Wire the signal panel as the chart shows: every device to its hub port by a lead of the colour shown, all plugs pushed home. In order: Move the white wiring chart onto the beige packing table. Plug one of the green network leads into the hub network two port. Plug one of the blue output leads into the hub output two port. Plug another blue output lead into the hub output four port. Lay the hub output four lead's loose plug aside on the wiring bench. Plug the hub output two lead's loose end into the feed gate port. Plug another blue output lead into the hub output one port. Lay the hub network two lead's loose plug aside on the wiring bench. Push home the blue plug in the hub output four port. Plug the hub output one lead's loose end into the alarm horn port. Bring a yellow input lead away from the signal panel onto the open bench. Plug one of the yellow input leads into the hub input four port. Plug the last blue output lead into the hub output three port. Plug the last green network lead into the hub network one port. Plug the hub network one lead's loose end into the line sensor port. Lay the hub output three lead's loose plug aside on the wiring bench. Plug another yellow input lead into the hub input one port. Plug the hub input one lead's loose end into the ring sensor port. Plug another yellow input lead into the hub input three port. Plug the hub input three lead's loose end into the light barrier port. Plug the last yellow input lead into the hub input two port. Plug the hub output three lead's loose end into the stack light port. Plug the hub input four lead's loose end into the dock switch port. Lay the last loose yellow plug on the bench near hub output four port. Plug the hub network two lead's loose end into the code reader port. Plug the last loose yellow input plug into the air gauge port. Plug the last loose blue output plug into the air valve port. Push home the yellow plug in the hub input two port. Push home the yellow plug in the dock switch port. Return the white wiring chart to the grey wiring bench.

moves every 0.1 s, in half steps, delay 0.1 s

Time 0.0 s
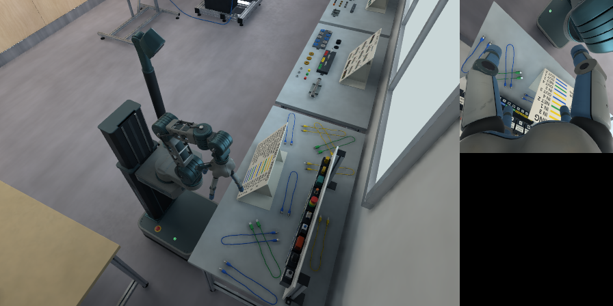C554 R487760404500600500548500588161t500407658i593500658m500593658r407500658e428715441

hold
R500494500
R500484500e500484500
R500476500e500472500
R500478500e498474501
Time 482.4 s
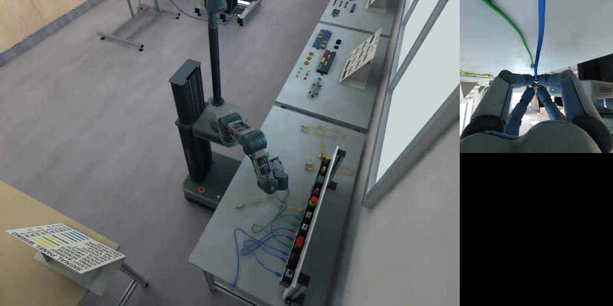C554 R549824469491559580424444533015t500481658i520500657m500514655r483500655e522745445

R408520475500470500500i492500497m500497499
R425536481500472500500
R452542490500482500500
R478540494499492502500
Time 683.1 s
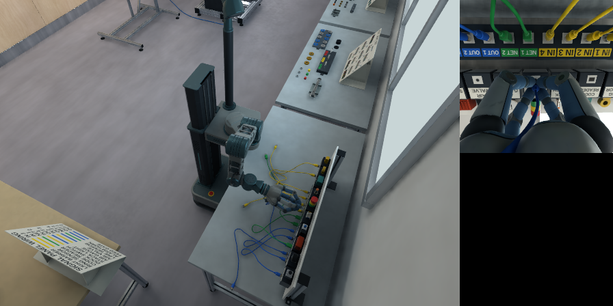C554 R577808397590515460539430560008t500484655i513500655m500512654r487500655e503743437

R505502498
R509504495
R512504495
R511502496
R511500496
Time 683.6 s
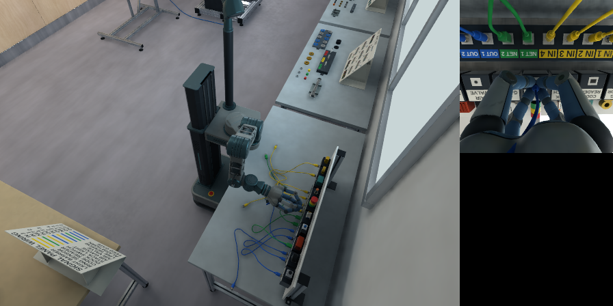C554 R579809396590515460538430560008t500484655i513500655m500512654r487500655e505743437

R513500495t500514493i478499486m500481488r521499487
R516500494t500516491i475499483m500478485r524499484
R521502493t500518489i472499480m500476483r527499481
R524502492r527499481
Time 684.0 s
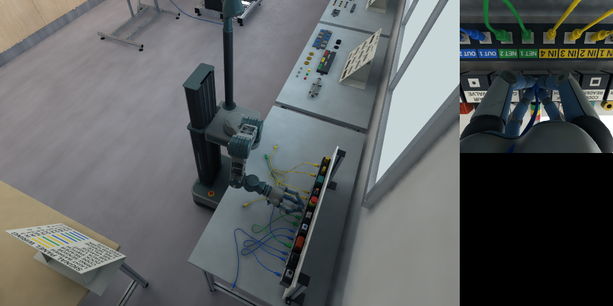C554 R580809395590515460539430560008t500484655i513500655m500511654r487500655e506743436

R526502493t500518489i472499480m500475483r528499481
Rt500520488i470500479m500473480r529500479
R520502496t500521487i468500476m500471478r531500477
Rt500522486i467500475m500470477r532500476
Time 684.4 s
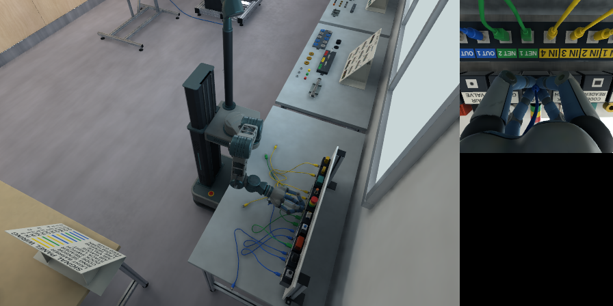C554 R581808395590515459539430560007t500485655i513500655m500511654r487500654e508743436

hold
Rt500517490i474500483m500476484r525500483
R512500497t500506497i491500495m500492495r509500495
R507500499t500499500i501500500m500501500r499500500
R503500499t500497500i503500500m500503500r497500500
R502500501t500495500i505500500m500505500r495500500
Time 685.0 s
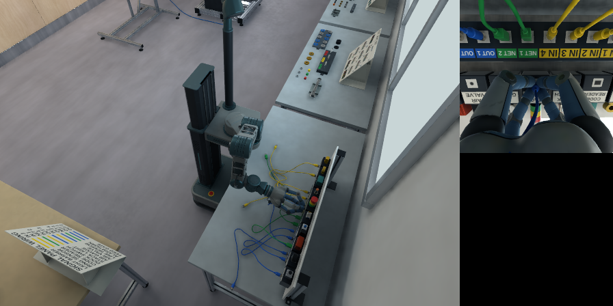C554 R581808395590515459539430560010t500484655i514500655m500512654r486500655e508743437

Rt500493501i509500501m500510502r491500501
R499500502t500492502i509500502m500511503r489500502
R496500500t500496502r493500502
R493500501m500505502
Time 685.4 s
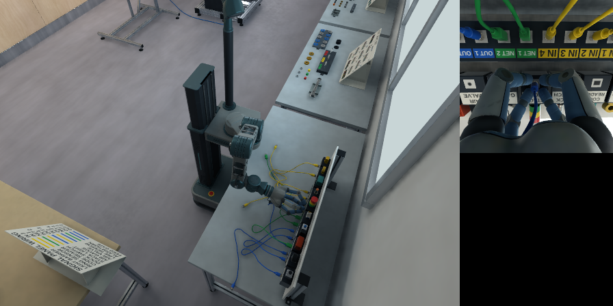C554 R582808395590515460538430560026t500476656i522500656m500520655r478500656e508743437

R489498504i502500501r499500501
R483496507
R477494511
R471488515t500499500
